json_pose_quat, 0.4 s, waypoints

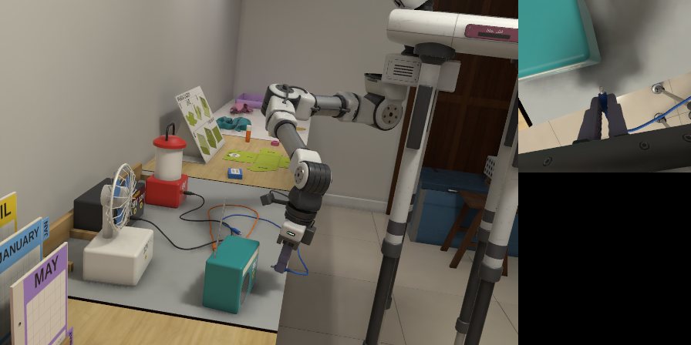R 324 573 842, 18 3 -98, 12 -99 -1, 10. Base. Camera 38 1588 1367, 33 -90 -28, -92 -37 11
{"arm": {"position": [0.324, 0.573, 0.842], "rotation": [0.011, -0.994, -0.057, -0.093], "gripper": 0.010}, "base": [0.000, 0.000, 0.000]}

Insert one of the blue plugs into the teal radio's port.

{"arm": {"position": [0.334, 0.597, 0.833], "gripper": 0.000}}
